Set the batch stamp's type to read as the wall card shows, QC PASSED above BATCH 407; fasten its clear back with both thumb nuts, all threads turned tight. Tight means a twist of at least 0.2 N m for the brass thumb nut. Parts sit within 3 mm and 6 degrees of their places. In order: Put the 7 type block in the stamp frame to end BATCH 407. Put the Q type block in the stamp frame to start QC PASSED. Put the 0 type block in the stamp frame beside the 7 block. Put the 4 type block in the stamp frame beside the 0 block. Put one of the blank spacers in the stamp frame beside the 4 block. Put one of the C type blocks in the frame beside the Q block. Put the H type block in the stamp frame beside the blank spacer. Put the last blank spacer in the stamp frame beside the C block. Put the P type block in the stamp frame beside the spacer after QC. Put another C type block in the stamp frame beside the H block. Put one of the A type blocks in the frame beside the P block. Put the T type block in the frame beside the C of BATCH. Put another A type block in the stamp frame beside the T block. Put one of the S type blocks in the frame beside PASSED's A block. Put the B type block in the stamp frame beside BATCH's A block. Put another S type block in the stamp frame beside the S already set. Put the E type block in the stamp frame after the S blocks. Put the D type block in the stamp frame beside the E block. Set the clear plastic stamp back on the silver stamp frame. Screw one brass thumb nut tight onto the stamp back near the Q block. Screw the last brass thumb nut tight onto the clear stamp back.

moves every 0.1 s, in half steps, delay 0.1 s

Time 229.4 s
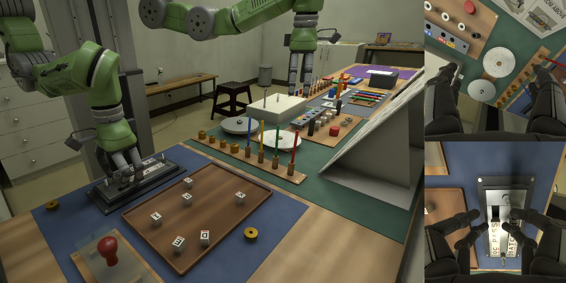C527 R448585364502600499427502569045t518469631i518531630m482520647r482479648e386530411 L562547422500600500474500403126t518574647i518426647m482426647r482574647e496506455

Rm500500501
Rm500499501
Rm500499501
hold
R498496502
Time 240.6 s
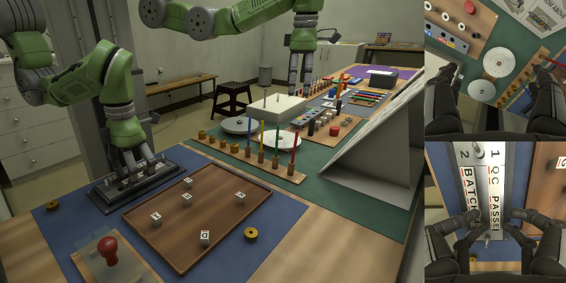C527 R452585368500600500572500431045t518469631i518531630m482520648r482479647e389539408 L562547422500600500474500403126t518574647i518426647m482426647r482574647e496506455

Rr500502501
R498498500m500501499r500499499
R498488500r500497499
R500476500
R502464498500496500500m500501500r500498499
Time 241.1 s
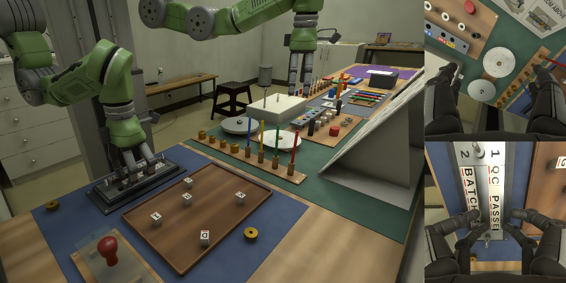C527 R452584368500600500572500431045t518469631i518531630m482520647r482481648e389539408 L562547422500600500474500403126t518574647i518426647m482426647r482574647e496506455

R506462494500486500500m500501500
R519472483500462500500
R533486469500438500500
R548494454500416500500
R556496442500400500500
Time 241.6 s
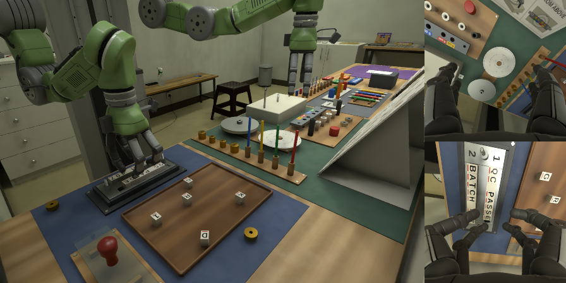C527 R456577364500600500587500451045t518469631i518531630m482521647r482479647e395537404 L562547422500600500474500403126t518574647i518426647m482426647r482574647e496506455

R558498436500390500500
R560498432500388500500
R560498430500388500500
R561496426500388498500
R563500424500388498500
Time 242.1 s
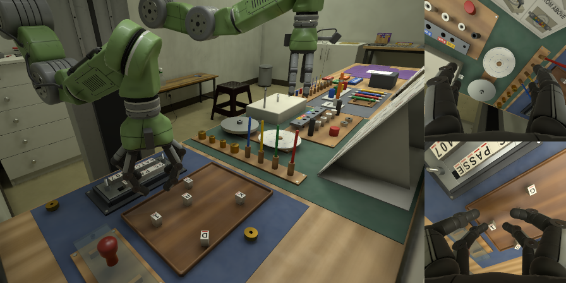C527 R472577348499600500591501541045t518469631i518531630m482521647r482479647e412532392 L562547422500600500474500403126t518574647i518426647m482426647r482574647e496506455

R563502422498388498500
R563506426498396498500
R556512434498410498500
R540516453498436498500
R523516473498460498500
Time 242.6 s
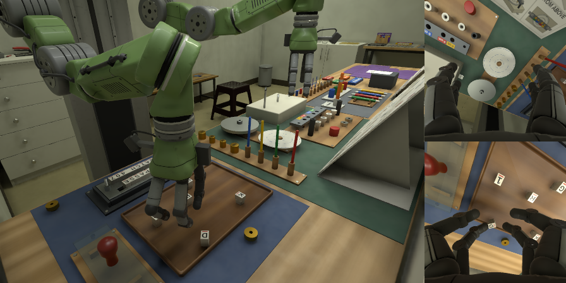C527 R488578328499600501522500598045t518469631i518531630m482521647r482479647e428523377 L562547422500600500474500403126t518574647i518426647m482426647r482574647e496506455

R508514488498482498500
R500508498
R498504502
hold
R498500500500500500500
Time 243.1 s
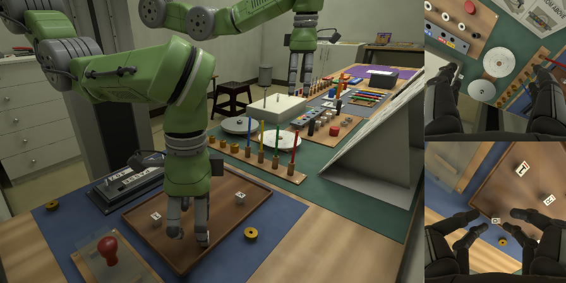C527 R491581325500600500503500600045t518469631i518531630m482521647r482479647e431521374 L562547422500600500474500403126t518574647i518426647m482426647r482574647e496506455

hold
R498500502
R498508502
R498520504
R498524502
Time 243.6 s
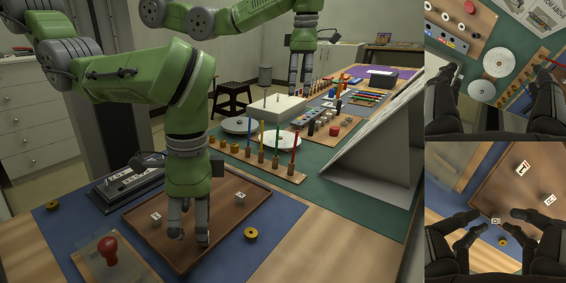C527 R491582325500600500503500600045t518469631i518531630m482521647r482479647e431521374 L562547422500600500474500403126t518574647i518426647m482426647r482574647e496506455

R498522502
R498512500
hold
hold
hold
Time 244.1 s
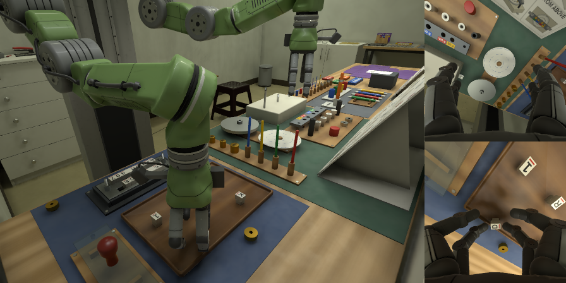C527 R491587325500600500504500600045t518469631i518531630m482521647r482479647e431521374 L562547422500600500474500403126t518574647i518426647m482426647r482574647e496506455

Rm500496501r500504501
hold
Rm500496501r500504501
Rm500495500r500505500
Rm500494499r500505500
Rm500493499r500506500
hold
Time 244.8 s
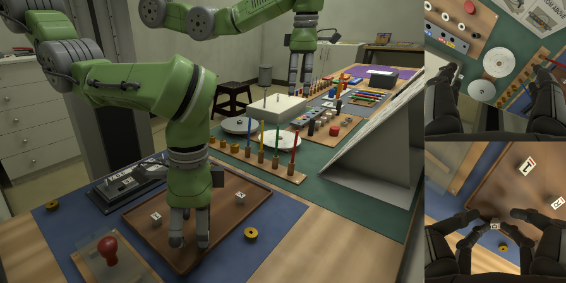C527 R491587325500600500504500600045t518469631i518531630m482516648r482483648e431521374 L562547422500600500474500403126t518574647i518426647m482426647r482574647e496506455

Rr500507498
Rm500494498r500507498
hold
Rm500493498
hold
hold
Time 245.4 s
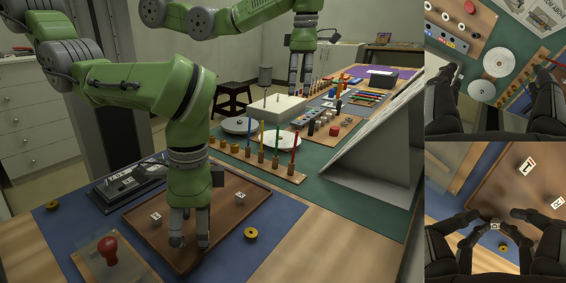C527 R491587325500600500504500600045t518469631i518531630m482515649r482484649e431521374 L562547422500600500474500403126t518574647i518426647m482426647r482574647e496506455

R498488502
R496474502
R494460504500498500500
R486456508500494500500
R465464521502484498500
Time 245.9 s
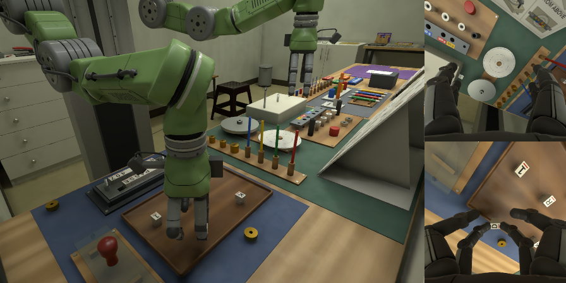C527 R491581325500600500503500600045t518469631i518531630m482515649r482484649e431521374 L562547422500600500474500403126t518574647i518426647m482426647r482574647e496506455

R441478536504474496500
R416492551506462496500
R400498559508454496500
R394502564510450496500
R396502567510448496500
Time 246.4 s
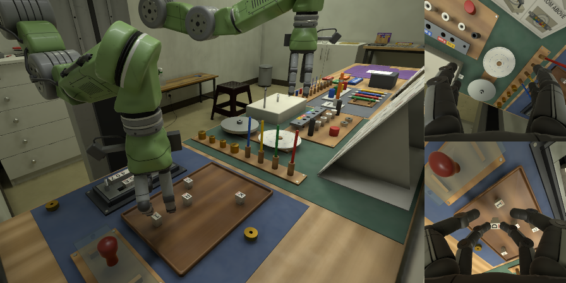C527 R473577337503600504473497596045t518469631i518531630m482515649r482484649e417528384 L562547422500600500474500403126t518574647i518426647m482426647r482574647e496506455

R398502567510448498500
R398502565510450498500
R408502561510454498500
R420504553508460500500
R445504536506470500500
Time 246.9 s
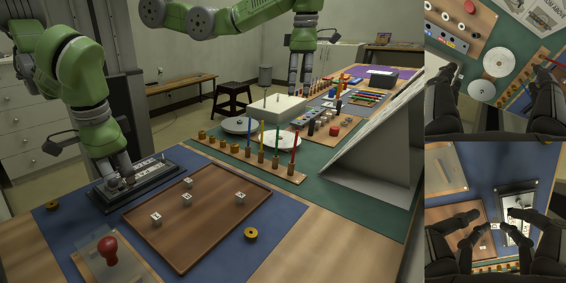C527 R448577353503599513436492576045t518469631i518531630m482515649r482484649e397530400 L562547422500600500474500403126t518574647i518426647m482426647r482574647e496506455

R467506521504482502500
R486512510
R494518504
R498518500
R498512500
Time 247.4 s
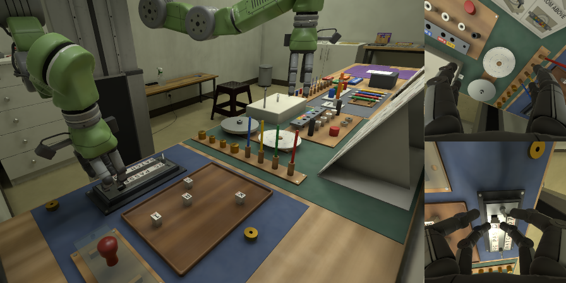C527 R442580357500599515428490568045t518469631i518531630m482515649r482484649e393529405 L562547422500600500474500403126t518574647i518426647m482426647r482574647e496506455

R498506502
hold
hold
hold
R500502502500500498500
R502504504500500496500
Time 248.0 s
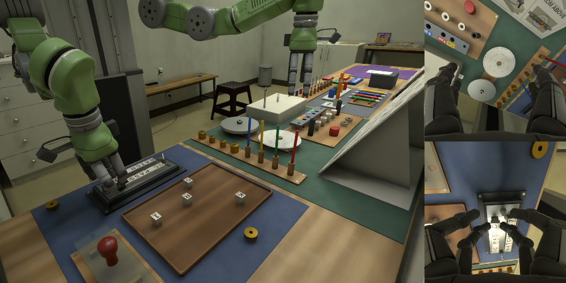C527 R442581357500599515428490568045t518469631i518531630m482515649r482484649e393530405 L562547422500600500474500403126t518574647i518426647m482426647r482574647e496506455

R502504504
R500504504
R500504502
R500504500
R500502500496500500500
